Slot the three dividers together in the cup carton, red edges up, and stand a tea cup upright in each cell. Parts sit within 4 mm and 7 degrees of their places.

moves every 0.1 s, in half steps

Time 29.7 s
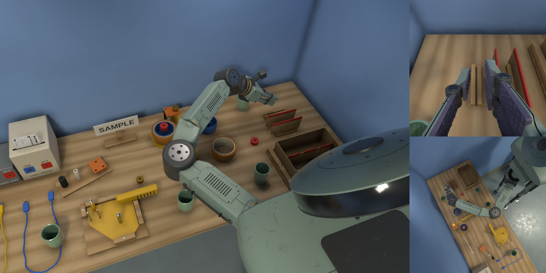C549 R567729502575559529536500407020e484700402

hold
hold
R515498492499500504500e502482500
R534498483499500506500e507468505
R551496477497500508500
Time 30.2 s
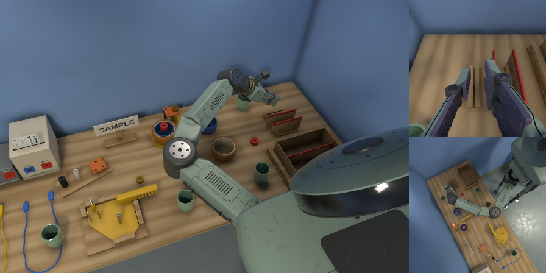C549 R570728500574561528536500407020e485696402

R555498472495500511500
R545498477495500511500
R526498486
R511498492
R504500497500500500500
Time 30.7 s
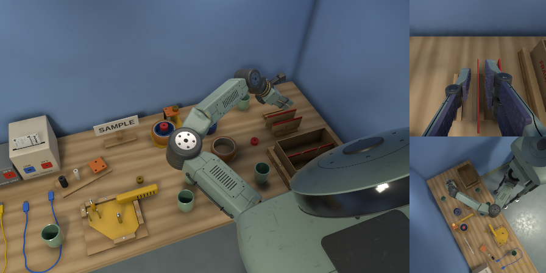C549 R580728495570567527536500407020e487689403

R502500500
R502500500
hold
hold
R509506505
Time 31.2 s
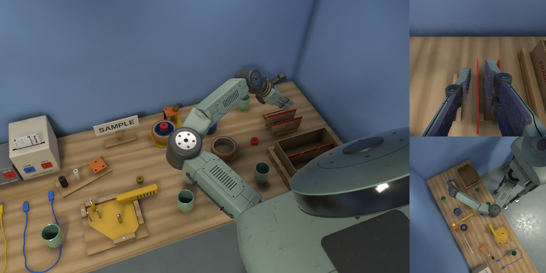C549 R580728495570567527536500407020e487689403

R519516507
R530528510
R534536513
R528542510
R515542506
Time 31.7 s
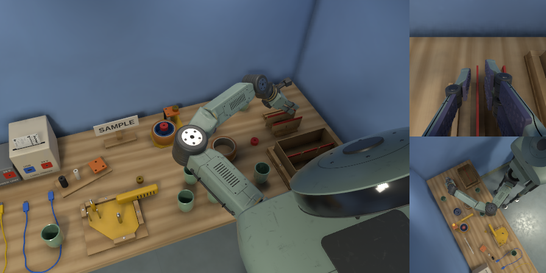C549 R588737498570567527536500407020e491692409

R506534503
R504526501500500500480
R502516500
R500506500
hold
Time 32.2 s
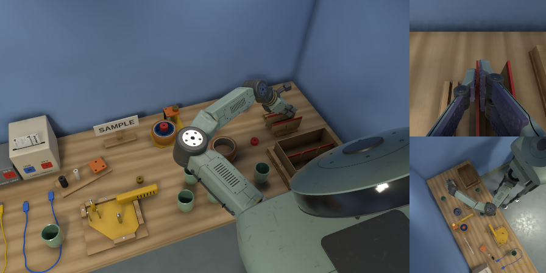C549 R588742498570567527536500407003e492695410

R500500500
hold
hold
R500482500
R500458500
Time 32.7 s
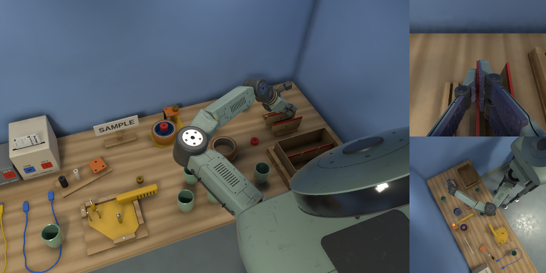C549 R588739498570567527536500407002e492694410

R500430500
R500412498500498500500
R503416492500490500500
R508432485500482500500e500428472
R513458476500472500500e499424464
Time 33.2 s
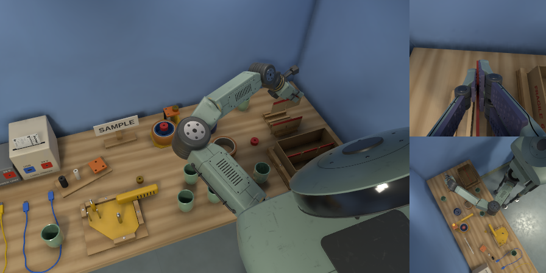C549 R589719496566567534545500411002e492680406

R512482472502466498500e496434460
R512494470502464498500e501438462
R514500468502464498500e513428462
R514502468500464498500e527420464
R513504466500462498500e525438474
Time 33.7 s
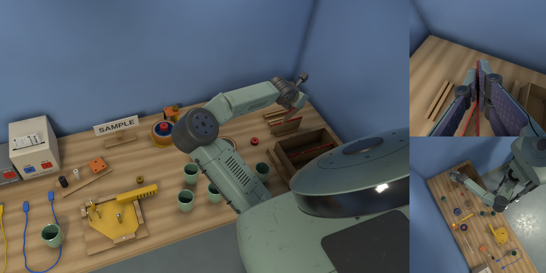C549 R593718487552565555573501431002e495660395

R513504466500462498500e513472490
R512502468500462498500e505500505
R514500470502462498500e501522522
R514500470502462500500e503534536
R512500470502462500500e510538545
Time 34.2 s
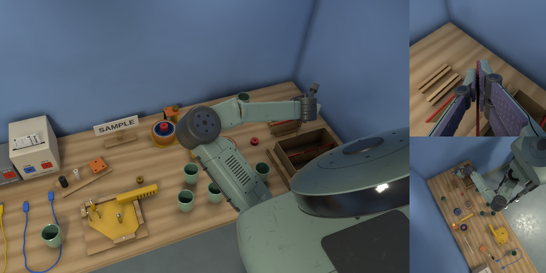C549 R597719478530564570592500460002e497661398

R512502468502462498500e521538552
R514502468502462498500e533538560
R514502468502462500500e543536565
R513502466502462500500e556538567
R511504466502462502500e564540566
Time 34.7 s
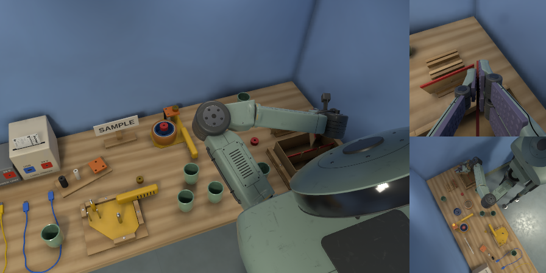C549 R600719469505562578600499495002e505671413

R511504466500460502500e575530562
R514504468500462502500e579502547
R513504466500462502500e586480534
R511502466500464502500e584466521
R508502473500470500500
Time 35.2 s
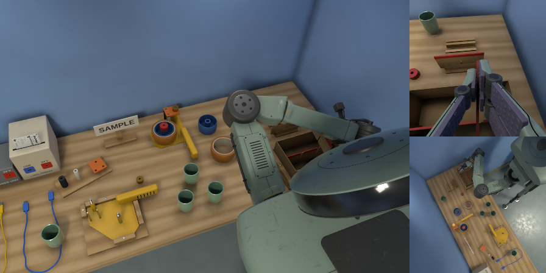C549 R603720460477561576596500528002e527671425

R506502483500480500500
R505502491500490500500
R503500495500496500500
R500500498
hold
hold
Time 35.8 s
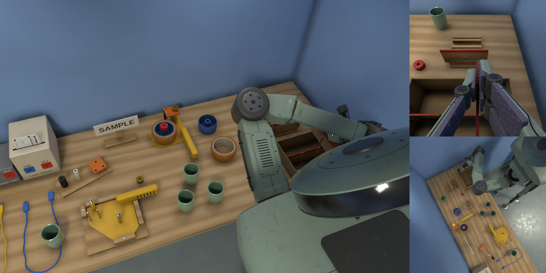C549 R604720458472561574593500536002e533670426

R500510500
R498518500
R500516498
R501510496
R502510498494500499500
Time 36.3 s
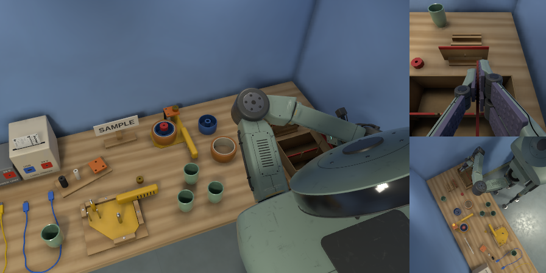C549 R604723458472561574594500535002e533671427

R499516504490500497500
R497520506491500495500
R499526506494500497500
R499530504496500499500
R500532502
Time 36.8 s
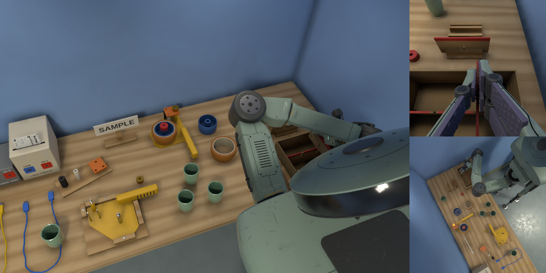C549 R604729459473566570593500536002e531675428

R500528500
R500524500
R500518500
R500516500
R500520500
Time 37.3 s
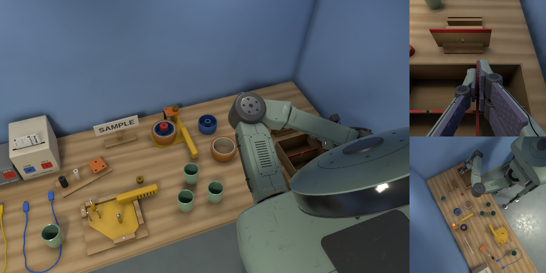C549 R604735459474567570593500536002e532678429

R500524500
R500526500
R500524500
R500516500
hold
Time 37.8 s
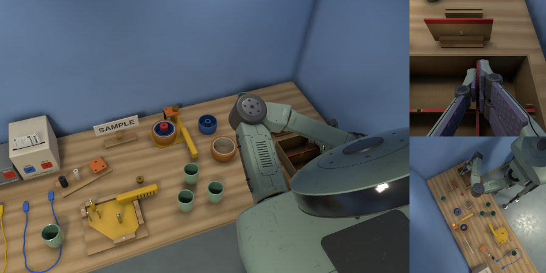C549 R604740459473566570593500536002e533680431

hold
R500500500
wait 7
R500500500500500500510
R500500500500500500505
hold
hold
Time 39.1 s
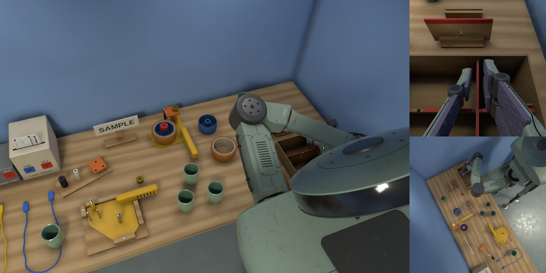C549 R604740459473566570593500535016e533680431

hold
hold
hold
hold
R500496500500500500509
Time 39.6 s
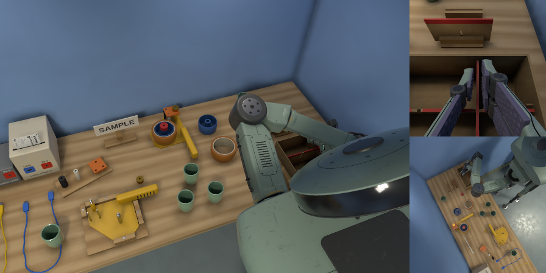C549 R604740459473566570593500536011e533680430

R500482500
R498462500
R496442503500504500500
R495436507500510500500
R492452513504520501500
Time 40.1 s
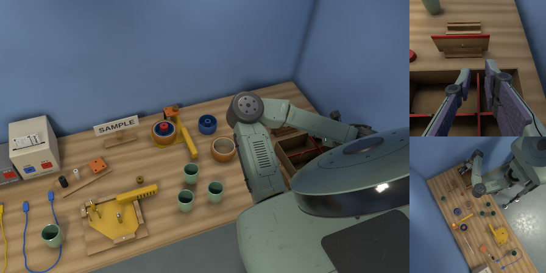C549 R603729460476566571595500532020e529675427

R489474520506530501500
R485488524506536501500
R483496523506536501500
R485500520506536499500
R487502520504536499500
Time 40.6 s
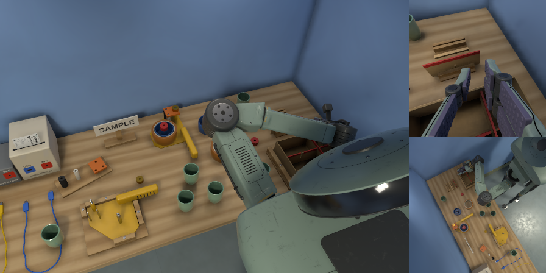C549 R599725465499562578600500501020e510675419

R485504522504536499500
R485504522504538499500
R485504520502538500500
R485502520502536500500
R485502520502536498500
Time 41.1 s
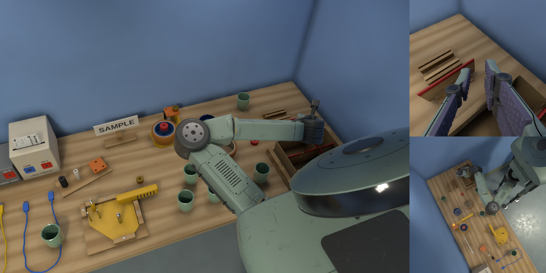C549 R595726471526560576594501467020e491683406

R485502520500538498500
R483502521500538500500e461506451
R483504521498538500500
R485504520498536500500
R485504520498536502500
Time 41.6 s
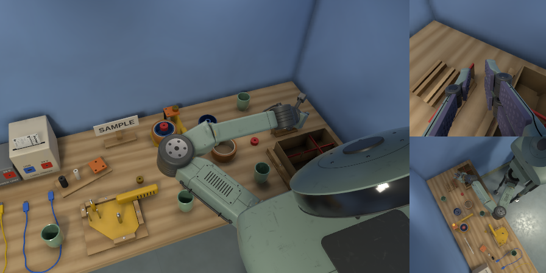C549 R591727477550561561577500437020e481685394

R485502520498536502500
R483502521499536504500
R483502521497536505500
R486502518497538505500
R488504516497536506500
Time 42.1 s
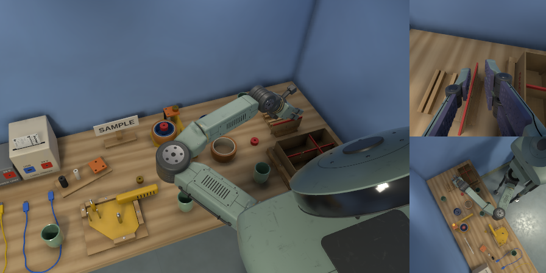C549 R586727482566564540552500415020e480695396

R488504514497530506500
R491502509499522504500
R495502505500514502500
hold
hold
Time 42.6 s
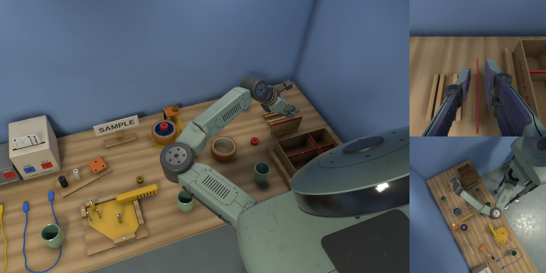C549 R584728485570567527536500407020e483702400

R502502502
R509508505
R519516507
R530526512
R534536513
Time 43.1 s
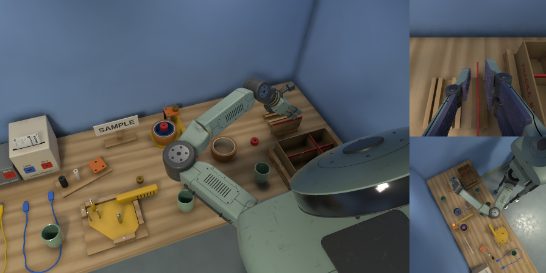C549 R588731486570567527536500407020e485702403

R528542510
R515540506
R506532503
R504526501500500500480
R502516500
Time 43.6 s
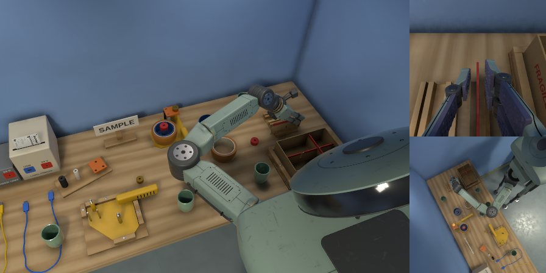C549 R592741488570567527536500407020e487706406

R500506500
hold
R500500500
hold
hold
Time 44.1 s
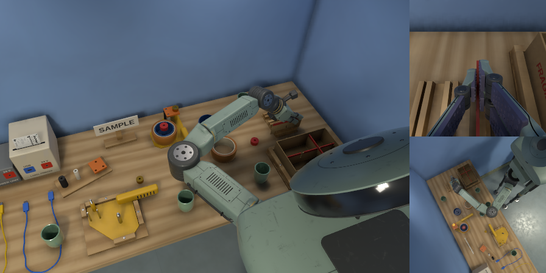C549 R592742488570567527536500407002e487707406

hold
hold
R500482500
R500460500
R500430500
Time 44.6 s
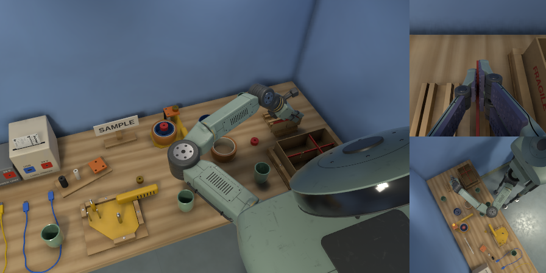C549 R592738488570567527536500407002e487705406

R500414500
R499418494500492500500
R500436486500482500500
R499458478502472498500
R496480474502466498500
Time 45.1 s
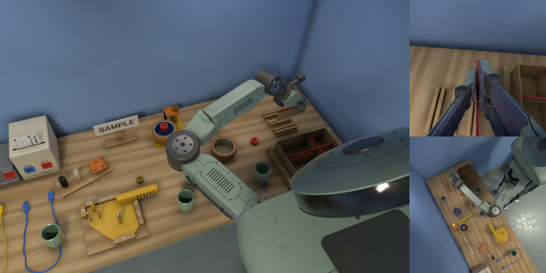C549 R592719485566566536547500412002e486690402

R496492472500464498500
R496498472500464498500e497434462
R496504470500464498500e496462472
R498504470502464498500e496490486
R496502472502462498500e496512501
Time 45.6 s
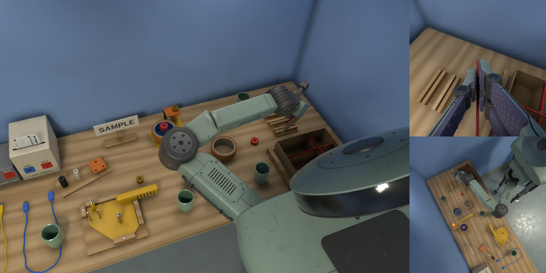C549 R591719477551565557574500433002e484677393

R496500472500462498500e501510508
R496500472500462498500e511488509
R496502472502462500500e518478514
R496502472502462500500e520500527
R496502472502462500500e525504537
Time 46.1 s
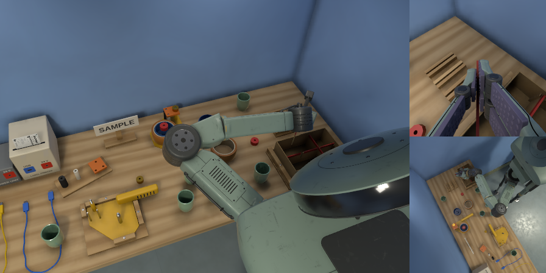C549 R590719469529563572593500463002e487677397

R496502472500462500500e532496540
R496502470500462500500e539502547
R496504470500462500500e545496548
R496504470502464500500
R496502470502462502500
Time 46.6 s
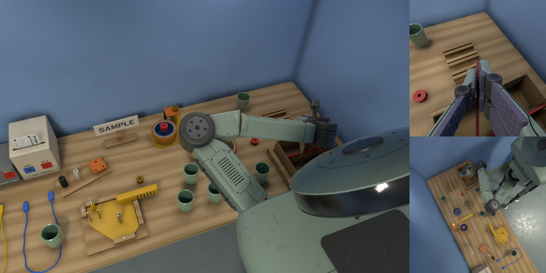C549 R589719461503562579600499497002e497675408

R496502470500462502500
R496504470500462500500
R496504470500464500500
R496502474500470502500
R497502482500478502500
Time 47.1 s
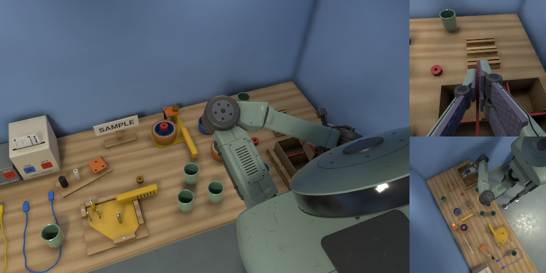C549 R588720454477561576596500529002e513668417

R499502490500486500500
hold
hold
R500500500
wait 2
R502510500500498500500
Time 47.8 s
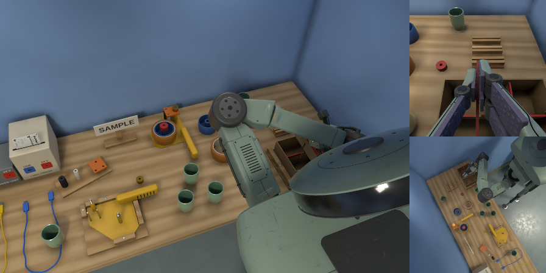C549 R587720452472561575594500535002e516667418

R502516498
R501514496
R501510494498500500500
R502512498494500499500
R499516504491500495500
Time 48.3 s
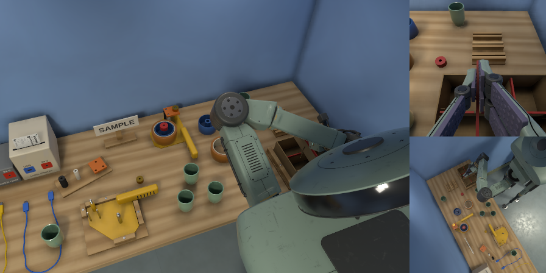C549 R588724451472562573593500536002e518669420

R497522506491500495500
R499526506492500497500
R501530504
R500530500
R500528500
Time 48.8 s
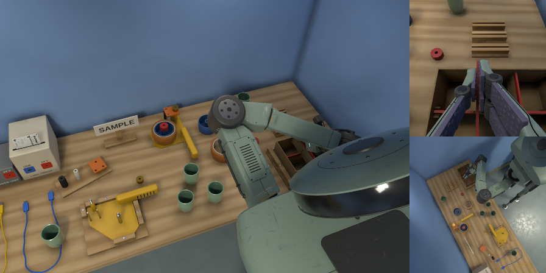C549 R587731453473567570593500536002e516673421

R500524500
R500520500
R500518500
R500520500
R500524500
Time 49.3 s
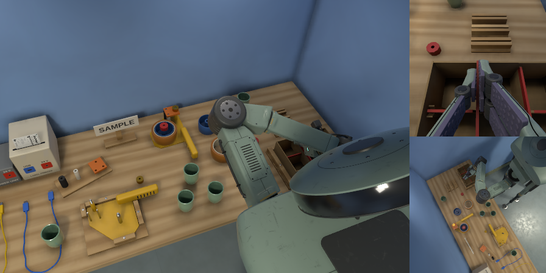C549 R588736453473567570593500536002e517675422

R500524500
R500522500
R500516500
hold
hold
R500500500
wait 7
